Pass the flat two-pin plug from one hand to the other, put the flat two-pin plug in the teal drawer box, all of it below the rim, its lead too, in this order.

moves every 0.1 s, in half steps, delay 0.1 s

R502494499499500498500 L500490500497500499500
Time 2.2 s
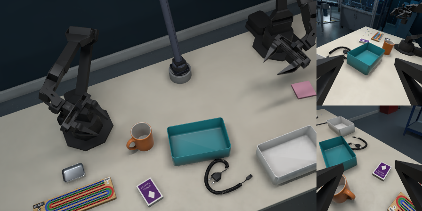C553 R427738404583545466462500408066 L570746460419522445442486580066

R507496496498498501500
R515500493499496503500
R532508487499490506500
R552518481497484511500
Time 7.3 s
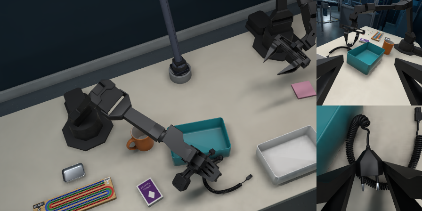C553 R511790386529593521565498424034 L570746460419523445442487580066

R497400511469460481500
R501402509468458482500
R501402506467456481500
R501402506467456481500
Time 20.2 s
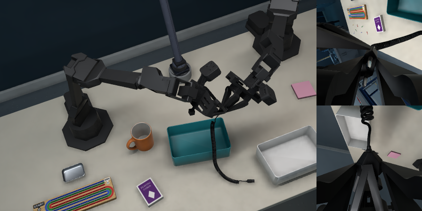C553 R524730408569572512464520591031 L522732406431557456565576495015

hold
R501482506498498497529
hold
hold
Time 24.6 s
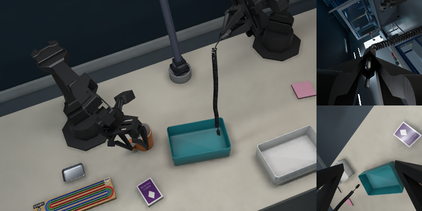C553 R459728377547587484421549535066 L524667423438506422545584471013

hold
L516462533492500503500
L513476532494498499500
L512504530497496492500
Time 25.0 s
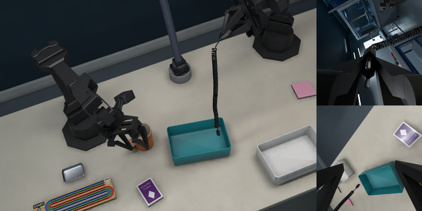C553 R459728377547587484421549535066 L524668423438507422546584471013

L509528530500496486500
L503552527504496481500
L493566523505494478500
L475574516507494477500
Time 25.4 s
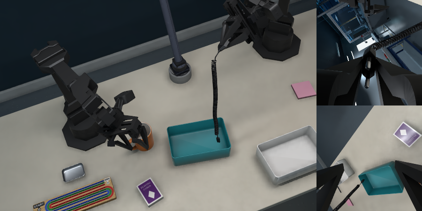C553 R459728377547587484421549535066 L523680423441517421555580477013

L457576506508496476500
L435580494510498475500
L415604478514498473500
L405606472514498473500
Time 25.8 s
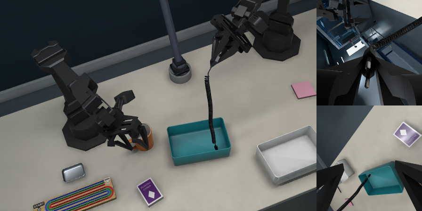C553 R459728377547587484421549535066 L516695423446531421566573484013

L405600477513498475500
L410592488513498475500
L418588502513498475500
L428592521513500475500
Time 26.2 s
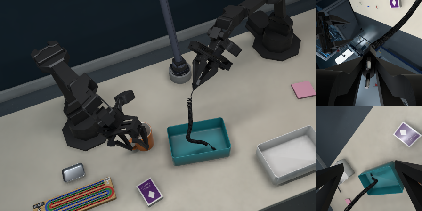C553 R459728377547587484421549535066 L502714419453546424576564492013

L442594539514500477500
L463590554515500479500
L487584565515500479500
L513580565515502479500
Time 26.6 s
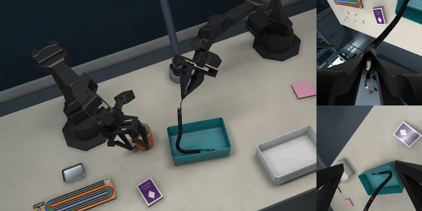C553 R459728377547587484421549535066 L493730424460558429584554497013

L535564563513502480500
L555540550510502486500
L568526537510502489500
L576530516510504489500
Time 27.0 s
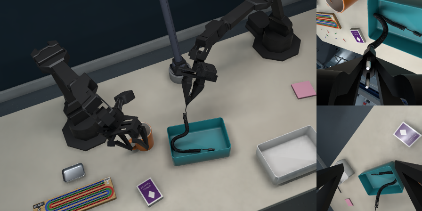C553 R459728377547587484421549535066 L497750433469572437591541502013

L582540498511504488500
L573552480511502488500
L557560467513502487500
L531570452515502486500
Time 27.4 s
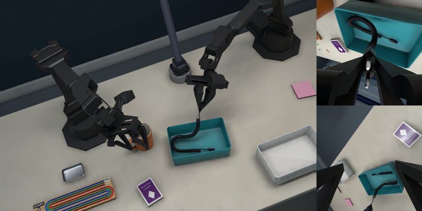C553 R459728377547587484421549535066 L508763433475580445595532504013

L511594439520502483500
L500596432519502486500
L495588432516502488500
L501574438512502493500
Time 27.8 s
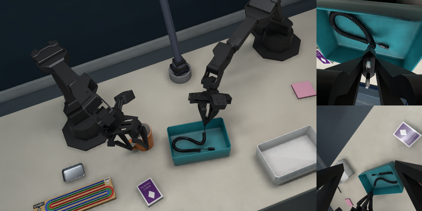C553 R459728377547587484421549535066 L510778424482587454597522505013

L505562445507500496500
L509550454503500498500
L512542462
L511530472
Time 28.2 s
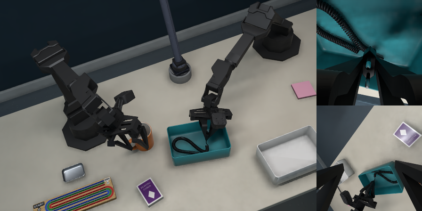C553 R459728377547587484421549535066 L511789417485590458598519505013

L508520476
L507508481497500502500
hold
hold
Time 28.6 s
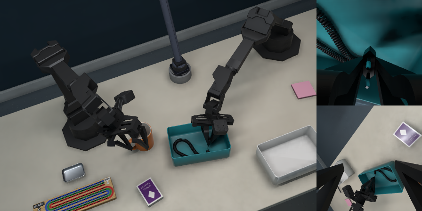C553 R459728377547587484421549535066 L513794415486590459598518505013

hold
hold
L500492493497500502519
hold
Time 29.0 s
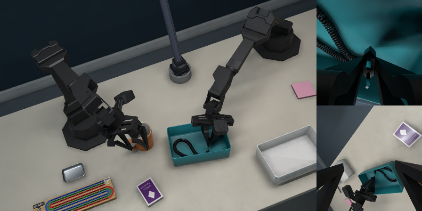C553 R459728377547587484421549535066 L513794414485590459598518505013

hold
hold
L500486496
L501474497
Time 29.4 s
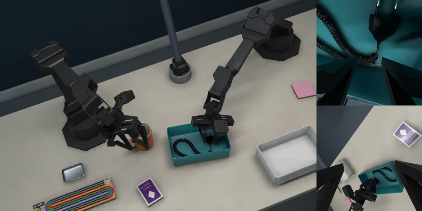C553 R459728377547587484421549535066 L513794414485590458598519505032

L501454497497500502500
L501424502495500503500
L500392504493500507500
L500358512
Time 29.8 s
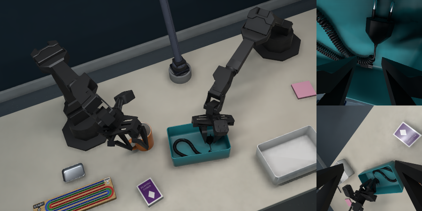C553 R459728377547587484421549535066 L513794415487591460598517506032

L499328522488502510534
L504324540
L509336560
L519346580492500505500
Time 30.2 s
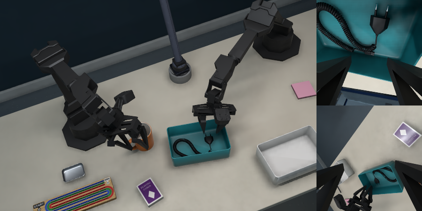C553 R459728377547587484421549535066 L514780419486590460598518505051

L529350591
L535356594
L536366591
L531386575
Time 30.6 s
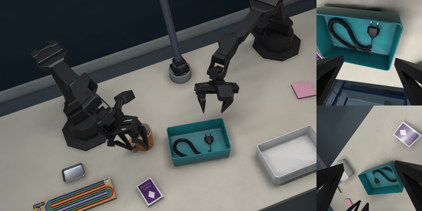C553 R459728377547587484421549535066 L518765432486590460598518506066

L523406556
L515428535
hold
hold
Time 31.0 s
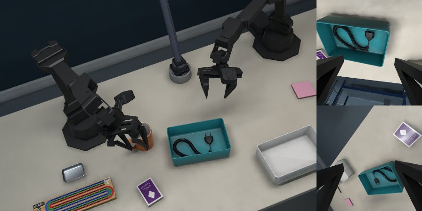C553 R459728377547587484421549535066 L521757440486590459598518505066

hold
hold
hold
hold
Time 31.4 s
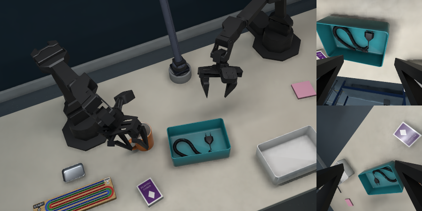C553 R459728377547587484421549535066 L521757440486590459598518505066

hold
hold
hold
hold
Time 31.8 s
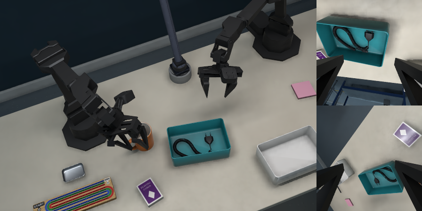C553 R459728377547587484421550535066 L521757440486590459598518505066

done
